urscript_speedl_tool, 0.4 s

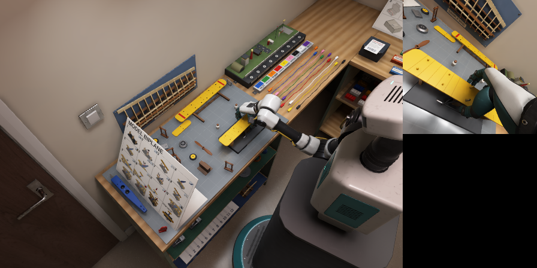R 169 1122 839, 2 100 0, -71 1 70, 61, tips 15 9 124, 24 85 125, 6 85 125, -10 41 60, -22 40 54. Base. Camera 2071, -3 82 57, 100 4 0

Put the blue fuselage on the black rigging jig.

speedl(in_tool([-0.001, -0.001, -0.051, 0.00, 0.00, 0.00]), a=5)
rq_move(92)
set_thumb([0.000, 0.000, 0.000])
set_index([0.000, 0.000, 0.000])
set_middle([0.000, 0.000, 0.000])
set_ring([0.000, -0.006, 0.010])
set_little([-0.001, 0.002, 0.009])
set_base([0.000, 0.000, 0.000])
